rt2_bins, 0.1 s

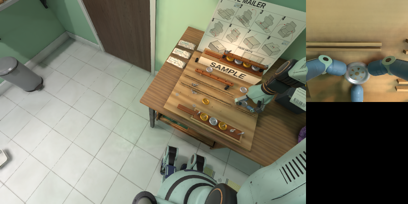R 416 -144 26, -1 0 -100, 66 75 0, 34, tips 0 -25 133, 22 12 133, -22 13 133. Base. Camera 37 227 615, 39 12 -91, 29 -96 0

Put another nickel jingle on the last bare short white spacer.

0 128 128 128 128 128 128 199 128 126 127 127 128 127 131 126 127 128 128 128
